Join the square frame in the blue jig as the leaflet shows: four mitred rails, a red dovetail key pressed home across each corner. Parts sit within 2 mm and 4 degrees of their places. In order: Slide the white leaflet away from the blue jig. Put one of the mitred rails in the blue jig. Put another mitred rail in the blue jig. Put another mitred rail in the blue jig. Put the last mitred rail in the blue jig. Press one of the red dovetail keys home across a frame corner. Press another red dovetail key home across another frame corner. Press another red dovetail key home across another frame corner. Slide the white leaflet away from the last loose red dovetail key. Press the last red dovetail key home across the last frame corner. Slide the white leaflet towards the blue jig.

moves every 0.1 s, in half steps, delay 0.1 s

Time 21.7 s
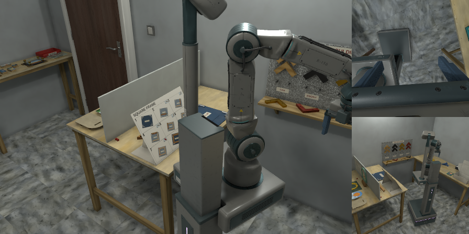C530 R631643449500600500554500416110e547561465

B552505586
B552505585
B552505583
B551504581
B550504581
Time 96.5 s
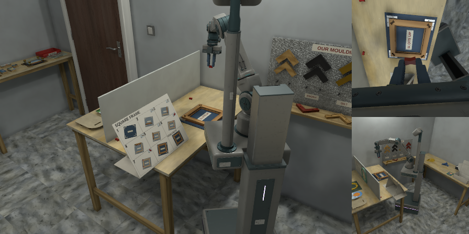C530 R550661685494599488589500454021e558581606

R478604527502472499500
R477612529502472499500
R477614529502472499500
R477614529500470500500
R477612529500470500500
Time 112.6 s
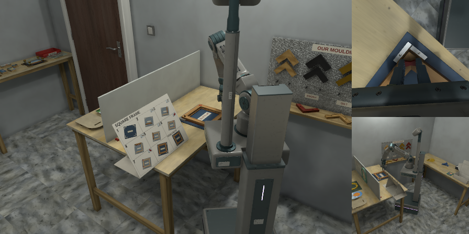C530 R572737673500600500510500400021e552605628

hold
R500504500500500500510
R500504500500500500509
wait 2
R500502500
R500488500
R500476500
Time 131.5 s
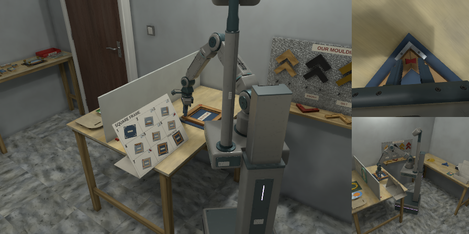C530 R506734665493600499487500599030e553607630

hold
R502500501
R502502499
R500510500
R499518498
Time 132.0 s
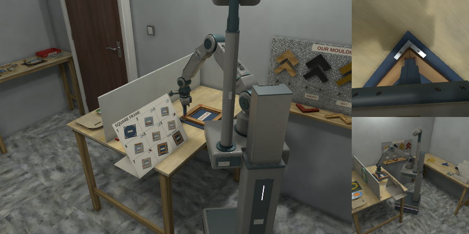C530 R507734666500600500488500599000e547607627

R500522500
R500522500
R500524500
R500530500
R500532500
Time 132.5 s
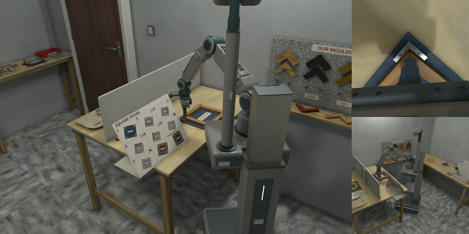C530 R507737666500600500488500599000e545610628

hold
hold
R499504498498500501500
R495472491494496502500
R481430470479488506500
R469398447462480513540
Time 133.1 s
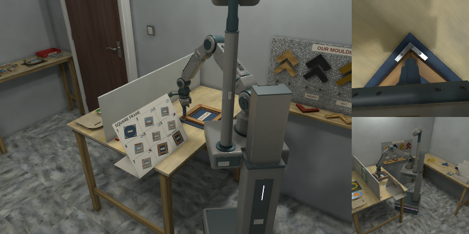C530 R505733664499600496485504599000e547609627

R462396434451472519540
R454400428447468524535e548504521
R452398423444470529500
R452396423443472532500
R454396424445472533500
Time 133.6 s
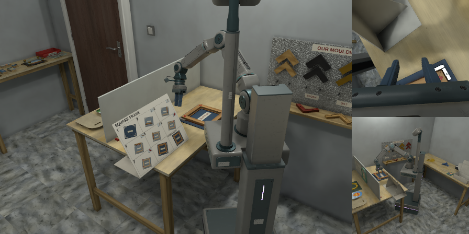C530 R494706646487587452457539582044e560606631

R455400428448474534500
R463414438455482532500
R472434456466488525500
R485462477481494514500
hold
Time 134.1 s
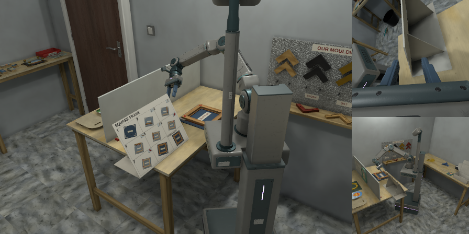C530 R484685631479558421433550554044e565613637

R499498498499500502500
hold
hold
R494512479
R488526460
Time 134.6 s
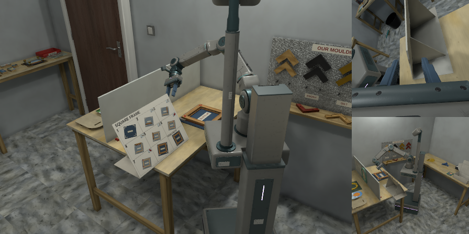C530 R484684630478556420432550554044e565614637

R488530452498498499500
R489526457
R494516475500500500500
R498506492
hold
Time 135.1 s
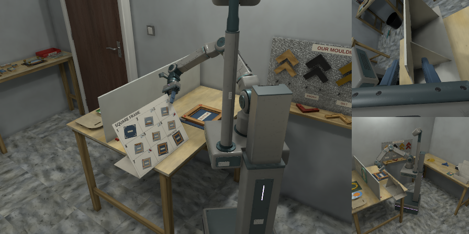C530 R481690620479556420432551553044e563614637

R501500502500500500460
R500500500500500500460
R500500500500500500470
hold
hold
hold
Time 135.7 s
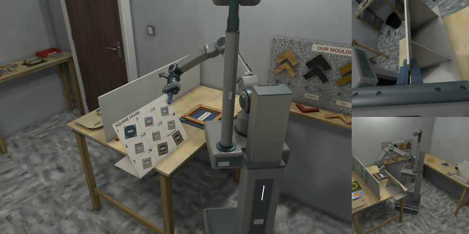C530 R481690620479556420432550553003e564614637

R522500483
R544500466
R562500455
R565500453
R563500454
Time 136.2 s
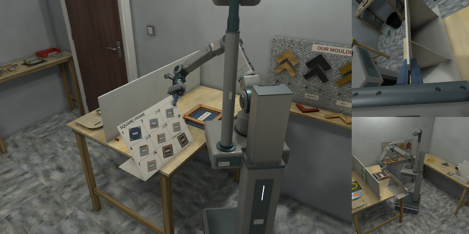C530 R490690613478556420432550554003e570609636

R565500453
R560500457
R551500462
R530500476
R512500490498498499540
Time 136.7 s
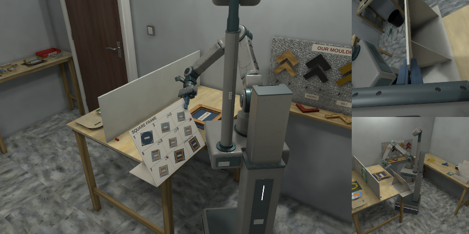C530 R505690602478557420432550554003e582601632

R502498499498498499540
R500498500498498501530
hold
R499498504500500500500
R504488520
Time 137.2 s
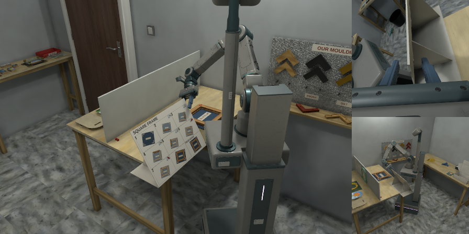C530 R506690602479556420432550553044e582601631

R510476534
R513472542
R511474538
R507484523
R502494508
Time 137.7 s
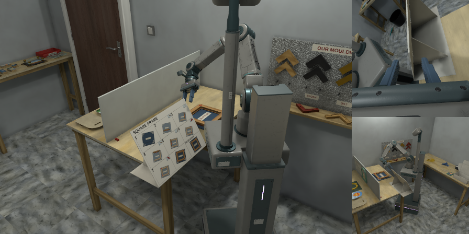C530 R508684611479556420432550553044e585599630

hold
hold
hold
R518500524
R527498548503504497500
R492492557512514486500
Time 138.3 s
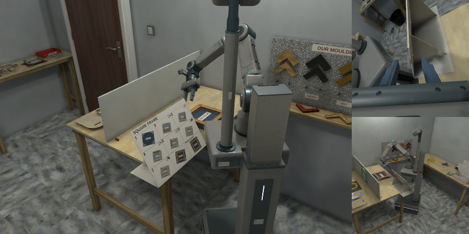C530 R511684614479556420432551553044e586599630

R438484545522526477484
R396480523527532473500
R381478506527534473500
R377478499527536477500
R375478495527540479500
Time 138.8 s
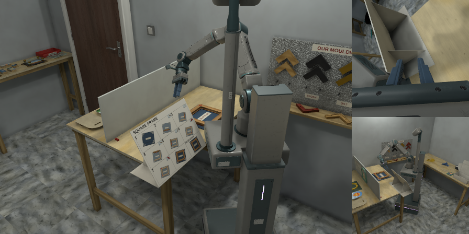C530 R490680622475576440460549577028e573592623

R377476493528542481500
R376474489528544483500
R378472482530548487500
R382472475531552491500
R388470467530556495500
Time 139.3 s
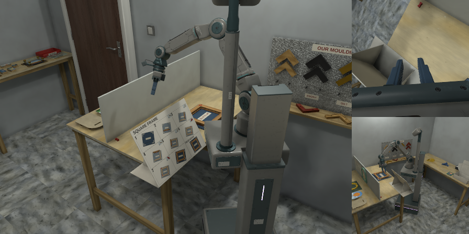C530 R457673620470591473502529596028e551585607

R395468462530556497500
R401468456530556502500
R406468451529556506500
R408480450531556512500
R409500454530554516500
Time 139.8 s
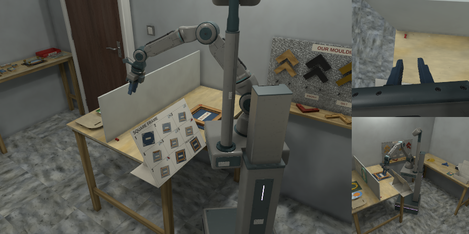C530 R430665609466593514551506586028e532582582

R417540466524544516500
R430578483519532513500
R451608502511518509500
R467620510
R478624517
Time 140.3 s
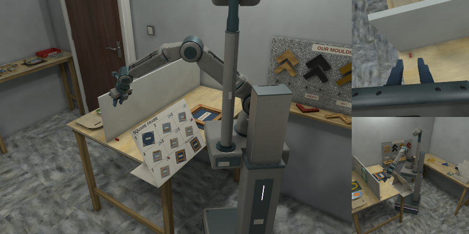C530 R412682604464585539574500568028e513594563

R480624518
R480624518
R480622516
R480622518500502500500
R482618518
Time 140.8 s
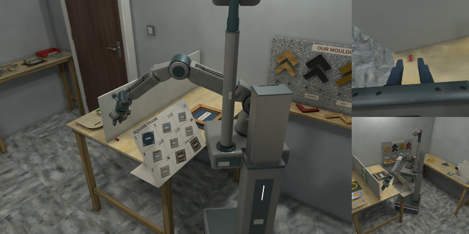C530 R406715608465585539574500567028e499615565

R484598515
R489572512
R493538506
R499512502
hold
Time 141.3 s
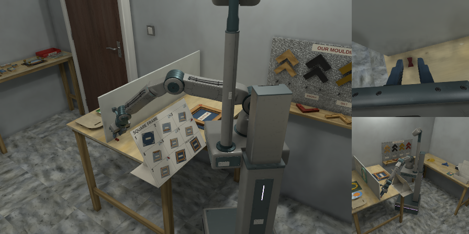C530 R402734611465585539574500567028e493634567

hold
hold
hold
R498512501500496500500
R495524504502492499500
R493530506502492499500
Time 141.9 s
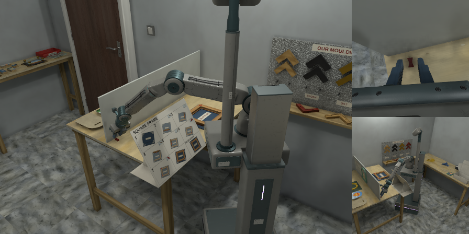C530 R402736612464585539573500568028e492635568

R495526504501492502500
R498516501
R500504500500498500500
hold
hold
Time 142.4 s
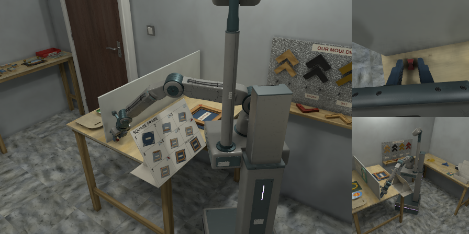C530 R401740612462585538570499572028e492639569

R501500502500500500472
hold
hold
hold
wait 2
R503470503
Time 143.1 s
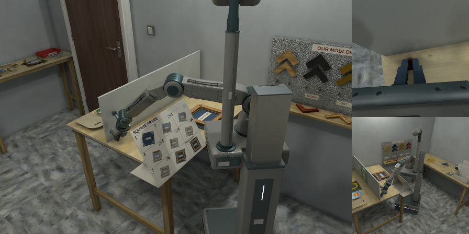C530 R401740612462585538570499572010e492639569

R509440508498502501500
R528416523492508500500
R553418538485518498500
R579442554475528495500
R599472565467538493500
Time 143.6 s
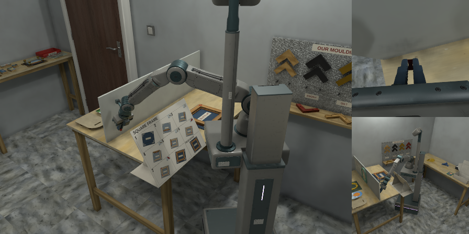C530 R409724618466587534576504565010e497624574

R607488570464544492500
R609490570466546489500
R611492565467548487500
R614494562471550486500
R619496556476552484500
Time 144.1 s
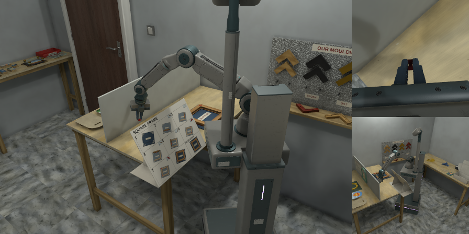C530 R438720636484597516596511526010e510612593

R624498546480554481500
R627498535485558479500
R629500526491560478500
R632504515497560476500
R633506504501562477500
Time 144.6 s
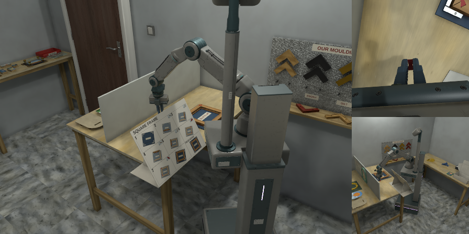C530 R472720646507600504596495472010e519605601

R632508494508560477500
R632510488513560475500e501478475
R632512481518558476500e495484470
R632512480520558477500
R629512478522558477500
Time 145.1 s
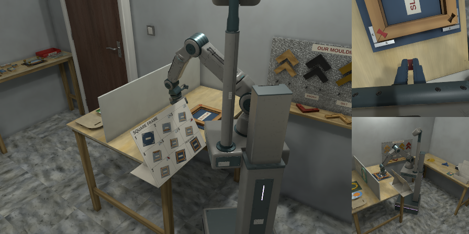C530 R507723643529595504564484425010e520599595

R629510478526556476500
R629512478529554477500
R623514480529550479500
R588530486523534485500
R546546493512518492500
